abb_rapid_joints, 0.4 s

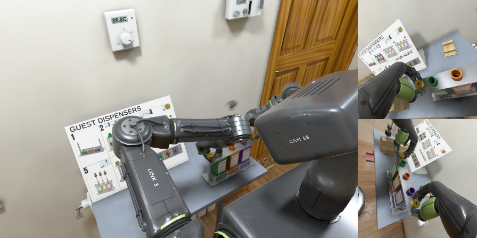R joints 115 82 -111 120 103 -55 -12, 405 -276 1045, 0 2 -100, 67 74 1, 22, tips 15 29 125, 24 65 126, 6 66 126, -10 40 66, -21 39 60. L joints 104 2 -96 110 68 -99 123, 401 -68 1045, 3 -3 -100, -96 -27 -2, 17, tips 15 -32 124, 24 -64 125, 6 -63 125, -10 -43 56, -22 -41 51. Torso joints 451. Base. Camera -63 295 1625, 73 -37 -58, -48 -87 -4
T_ROB_R: MoveAbsJ [115.1,81.7,-111.0,120.3,102.9,-54.7,-12.1], vmax, fine, tool0;
T_ROB_R: g_MoveTo 22.0;
T_ROB_R: Set_thumb [15.3,28.9,124.8];
T_ROB_R: Set_index [23.5,65.4,125.6];
T_ROB_R: Set_middle [6.3,66.2,125.6];
T_ROB_R: Set_ring [-9.8,40.1,66.2];
T_ROB_R: Set_little [-21.4,38.9,59.8];
T_ROB_L: MoveAbsJ [104.2,2.0,-96.4,109.7,68.1,-98.7,122.7], vmax, fine, tool0;
T_ROB_L: g_MoveTo 16.7;
T_ROB_L: Set_thumb [15.4,-31.6,123.8];
T_ROB_L: Set_index [24.4,-63.5,125.4];
T_ROB_L: Set_middle [6.0,-63.1,124.8];
T_ROB_L: Set_ring [-10.1,-42.7,56.2];
T_ROB_L: Set_little [-21.8,-41.5,51.3];
Set_torso [451.3];
Set_base [0.0,0.0,0.0];

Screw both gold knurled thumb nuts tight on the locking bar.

T_ROB_R: MoveAbsJ [115.2,81.7,-111.0,120.3,103.0,-54.8,-12.1], vmax, fine, tool0;
T_ROB_R: g_MoveTo 2.3;
T_ROB_R: Set_thumb [16.4,47.3,118.4];
T_ROB_R: Set_index [22.5,55.1,122.0];
T_ROB_R: Set_middle [6.3,56.7,121.7];
T_ROB_R: Set_ring [-9.8,40.1,61.7];
T_ROB_R: Set_little [-20.4,39.4,55.9];
T_ROB_L: MoveAbsJ [104.2,1.9,-96.4,109.7,68.0,-98.5,122.7], vmax, fine, tool0;
T_ROB_L: g_MoveTo 1.8;
T_ROB_L: Set_thumb [17.6,-48.5,118.0];
T_ROB_L: Set_index [22.3,-52.6,122.0];
T_ROB_L: Set_middle [6.0,-55.4,121.9];
T_ROB_L: Set_ring [-10.2,-42.9,55.8];
T_ROB_L: Set_little [-21.3,-41.0,51.7];
Set_base [0.0,0.2,0.0];
